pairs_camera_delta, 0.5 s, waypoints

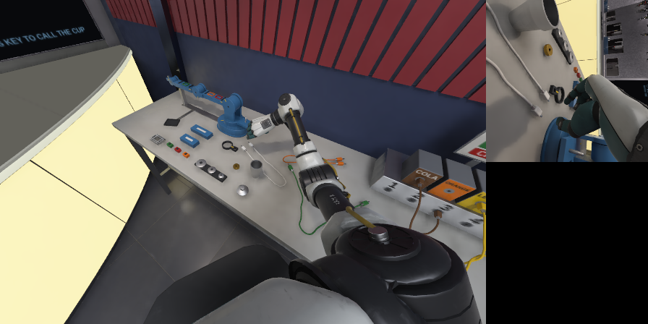R 46 -126 782, -38 13 92, -82 42 -40, 16, tips 15 25 124, 15 69 126, 7 43 74, -10 40 66, -21 39 60. Base. Head -25 48. Camera 600, 1 -64 -76

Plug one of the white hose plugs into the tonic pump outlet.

position x=+1 y=+39 z=+57 rotation rx=+2.8 ry=+1.0 rz=+1.2 grip=+1 thumb thumb_x=+0 thumb_y=+0 thumb_z=+0 index index_x=+0 index_y=+0 index_z=+0 middle middle_x=+0 middle_y=+0 middle_z=+0 ring ring_x=+0 ring_y=+0 ring_z=+0 little little_x=+0 little_y=+0 little_z=+0 | base forward=+0 left=+0 turn_left=+0.0
